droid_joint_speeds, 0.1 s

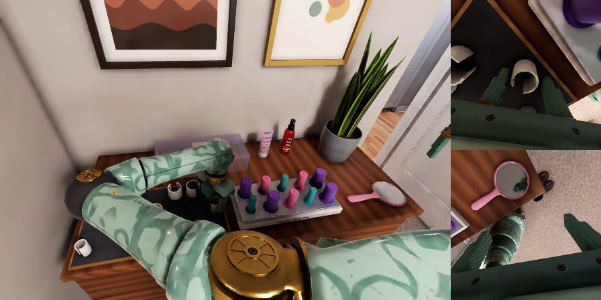R joints 100 55 -76 87 -141 140 160, 495 -355 250, 0 0 -100, 0 -100 0, 110. L joints 75 69 -84 120 109 -100 46, 383 319 45, 0 0 -100, -59 -80 0, 50. Torso joints 388. Base. Camera -56 275 638, 77 4 -64, 10 -99 6

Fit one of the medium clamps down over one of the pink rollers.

[0.00, 0.00, 0.00, 0.00, 0.00, 0.00, 0.00, 0.00, -0.01, 0.00, -0.01, 0.02, -0.02, 0.01, 0.02, 0.54, 0.000, 0.000, 0.000, 0.00]
